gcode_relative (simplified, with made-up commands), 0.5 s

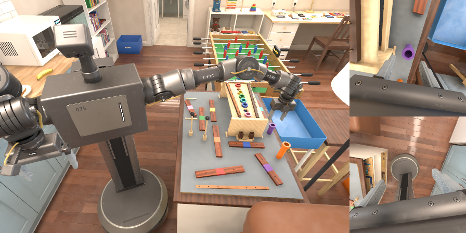R 359 -145 381, 0 0 -100, 0 -100 0, 110. L 202 891 139, 0 -1 -100, 38 92 -1, 56. Base. Camera 764 92 866, -70 24 -67, 33 95 0

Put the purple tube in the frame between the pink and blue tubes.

T2 G91 G1 X0.0 Y1.0 Z-9.5
